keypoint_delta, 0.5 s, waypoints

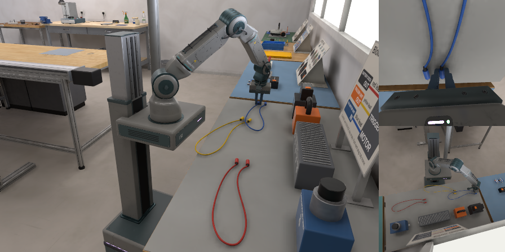R 393 551 1473, 7 97 24, -97 1 25, 13. Base. Camera 566, 0 43 90, 100 0 0

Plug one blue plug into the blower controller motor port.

R484408450498500496525500496 B500500500
